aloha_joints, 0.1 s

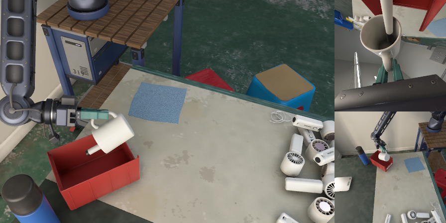R joints -23 53 -2 81 -102 -89 12, 821 424 240, -48 86 -19, -68 -50 -54, 14. Camera 1287 796 873, -63 -25 -73, -38 93 1
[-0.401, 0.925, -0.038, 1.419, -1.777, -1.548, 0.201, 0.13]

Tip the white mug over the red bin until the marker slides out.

[-0.377, 0.964, -0.013, 1.375, -1.761, -1.619, 0.288, 0.00]
